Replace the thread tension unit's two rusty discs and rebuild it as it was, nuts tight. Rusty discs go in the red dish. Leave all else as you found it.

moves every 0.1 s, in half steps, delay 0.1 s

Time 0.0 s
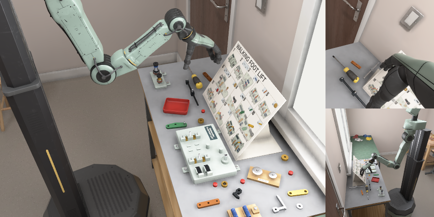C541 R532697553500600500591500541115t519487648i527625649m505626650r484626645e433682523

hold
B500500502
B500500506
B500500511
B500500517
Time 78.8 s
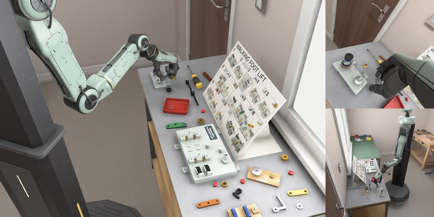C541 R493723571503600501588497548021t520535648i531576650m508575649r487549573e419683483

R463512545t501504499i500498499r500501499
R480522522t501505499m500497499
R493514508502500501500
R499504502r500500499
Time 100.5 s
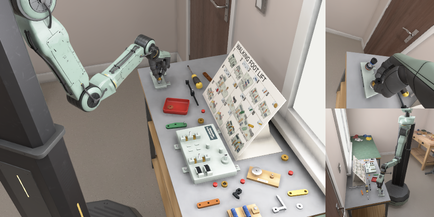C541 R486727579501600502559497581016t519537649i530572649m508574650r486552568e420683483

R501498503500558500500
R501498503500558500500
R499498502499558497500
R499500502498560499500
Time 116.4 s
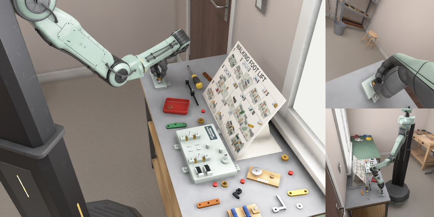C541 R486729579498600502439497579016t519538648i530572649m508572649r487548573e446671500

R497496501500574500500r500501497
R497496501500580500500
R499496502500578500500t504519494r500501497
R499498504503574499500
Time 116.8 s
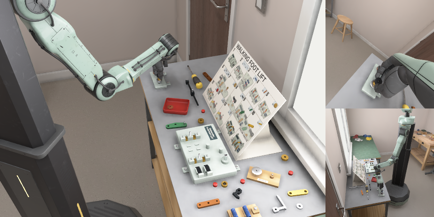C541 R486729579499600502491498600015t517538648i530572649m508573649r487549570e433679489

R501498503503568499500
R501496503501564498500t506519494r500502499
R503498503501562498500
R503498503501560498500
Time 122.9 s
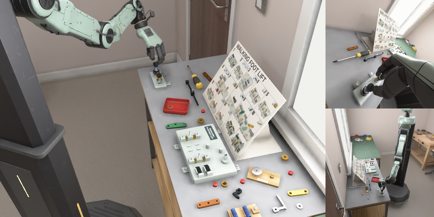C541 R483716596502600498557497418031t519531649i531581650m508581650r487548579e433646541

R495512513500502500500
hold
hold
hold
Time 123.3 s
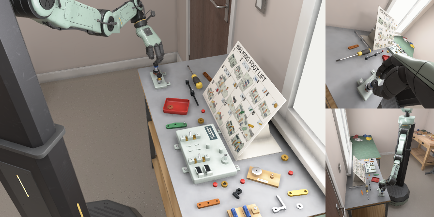C541 R482718599502600498555497417031t519531649i531581650m508581650r487548579e433642544

hold
hold
hold
R503512499
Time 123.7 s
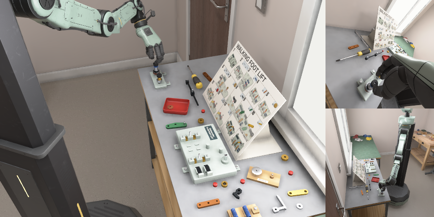C541 R482718599502600498556497417031t519531649i531581650m508581650r487548579e433642544

R505526498t500502500i500498500m500498500
R504530500t500504499
R502524501t501514497i499493499m499494498r500500498
R500514500t500501500i500499500m500499500r500500501
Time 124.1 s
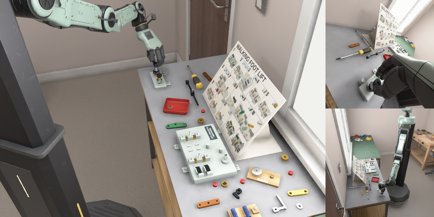C541 R483724598502600498556497417024t519535648i530578650m508579649r487549579e435637547

R498504499t501510498i500495499m500495499r500500499
Rt500497501i501502500m500501501r500500501
Rt500497501i500500501m500500501
Ri500497501
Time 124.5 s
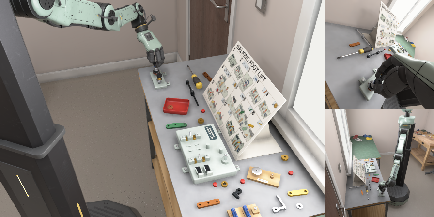C541 R482724598502600498556497417023t520535649i531577650m508577650r487548579e435637547

hold
Rt500502500i500498500m500499500
Rt501515497i499495498m500493498r500500499
Rt500503500i500498500m500498500r500500501
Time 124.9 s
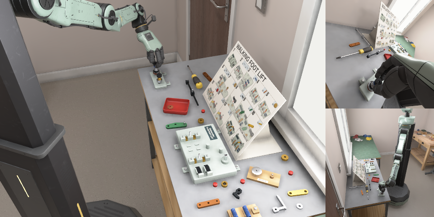C541 R483724598502600498556497417019t520536649i530573650m508575650r487549579e435637547

Rt499500500i500499500m500496500
Rt501510498i500495499m500496499r500500499
Rt502523493i499490496m499491496r500500496
Rt504535487i498485494m499486493
Rt504533487r500500496
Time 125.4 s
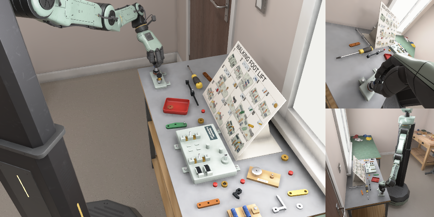C541 R482724598502600498556497417015t520537649i531570649m508573649r487549577e435637547

Rt504533487i497485495m500486494r500500497
Rr500500497
Rr500500497
Rt503531488r500501497
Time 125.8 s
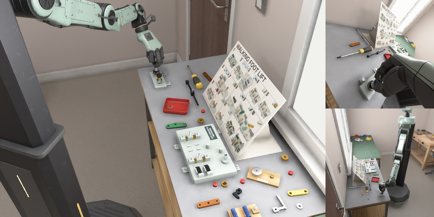C541 R482724599502600498556497417014t520538649i531570650m508573649r487549573e435637547

Rt503528490i497487495m499488495r500501497
R501498496500496500500t503526491i497489496m499489496r500501497
R500498494500488500500t502524492m499490496r500501497
R500496494500474500500t502523492i498490496m500491496
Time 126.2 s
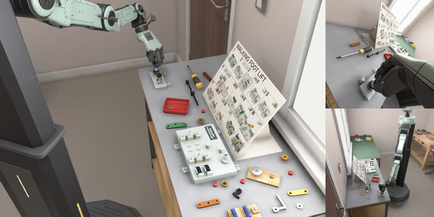C541 R482724598502600498558497418014t520538649i531570650m508572650r487550570e433642544

R500496494500464500500t501522492m500492496r500502498
R500496496500456500500t500521493i498491497m500493497
R501496496500448500500t500523492i498490496
R503496497500442500500t500527491i497488496m499491496
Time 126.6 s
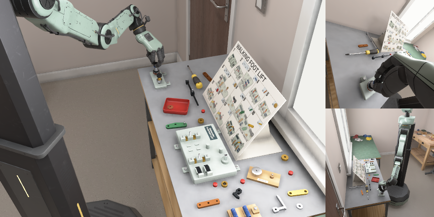C541 R482724598501600498578498438015t522538649i531571650m508572649r487552567e428657532

R503496499501436498500t500527490i497487495m499490495
R503496499501428498500t500528490
R503496499501422498500
R503496499503422499500t500529489
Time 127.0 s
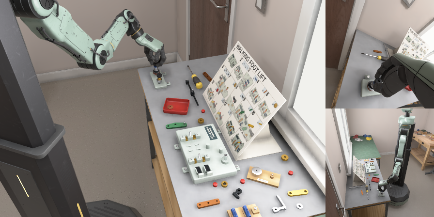C541 R482724598502600499599498484014t521538649i530571650m507571649r487552567e424670516

R503496499503424499500i498486495m500490495
R504498500503426499500
R504498500503430499500m500489495
R504498500501432498500
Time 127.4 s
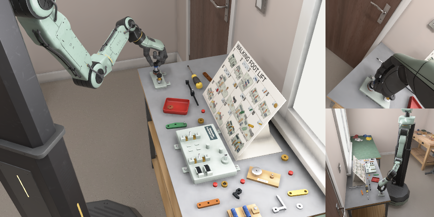C541 R482724598502600501592498539014t520538649i531570650m507571649r487552567e423677502

R504498501501436498500
R504498501503438499500
R504498501502440501500t501528490i497488495m500491496
R506498502502442501500
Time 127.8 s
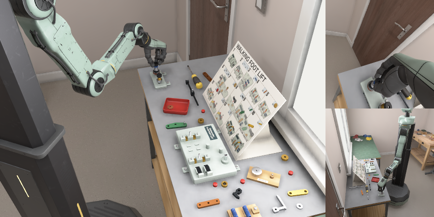C541 R482724598502600502564498577014t520538649i531570650m507572649r487552567e425678496

R506498502502442501500t501527490
R504496501503440499500
R504498501503438499500t501529489i498487495
R506498502502438501500
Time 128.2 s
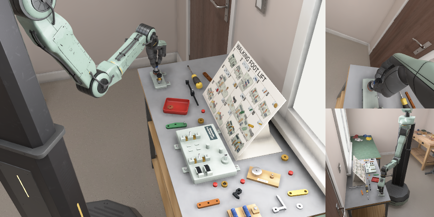C541 R482724598501600502524498597014t520538649i530571650m507572649r487552567e431677497

R504498501500436500500m500490495
R504498501500446500500t500514496i499494498m500495498
R503500503502462501500t500499500i499500500m500499500
R503500503502480501500i499501500m500501500
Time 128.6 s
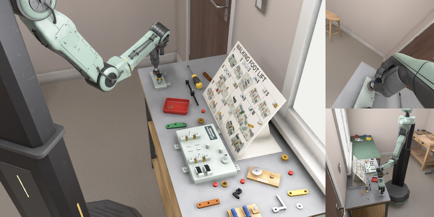C541 R482724598500600502483498598015t520538649i531571650m507572649r487552567e438673502

R504500501500492500500t499500500
R501500503t499500500i500501500m500501500
R500500504t499499500i500501500m500502500
R500500506t499496499i500506499m500506500r500499501
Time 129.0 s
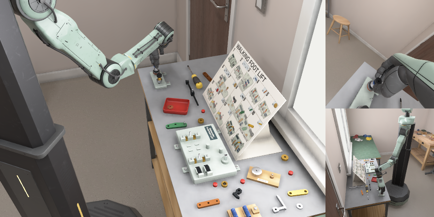C541 R482724599499600503477497597019t521535649i531573650m507573649r487552567e439672503

R498500510t499493499i500510500m500509500r500498506
R497500514t499490499i500512500m501511500r500497508
R496500516t499488499i500512501m501512501r500498509
R496500516t499486499i500511500m501512501r500499506
